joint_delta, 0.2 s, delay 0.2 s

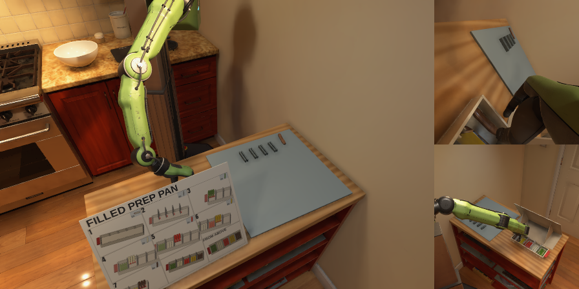R joints -45 59 43 49 23, 135 -660 53, 24 -34 -91, 87 49 4, 10, tips 15 29 124, 16 65 125, 6 43 74, -10 40 66. Torso joints 855. Base. Camera 289 -1208 830, -5 72 -69, 100 6 -1

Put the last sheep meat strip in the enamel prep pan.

R442576512584617506t500497500i500504500m500500500r500500500 B500500500
